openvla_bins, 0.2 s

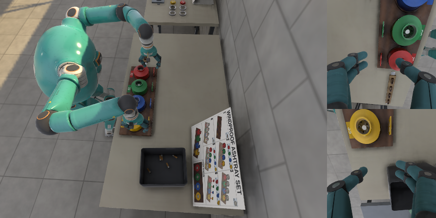R -130 92 860, 2 47 88, 100 4 -4, 59, tips 0 -39 146, 12 38 147, -12 38 147. L -75 -263 1056, 5 48 88, -100 -1 7, 59, tips 0 39 145, 12 -37 147, -12 -38 147. Base. Camera 992, -1 -47 -88

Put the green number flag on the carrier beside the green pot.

done
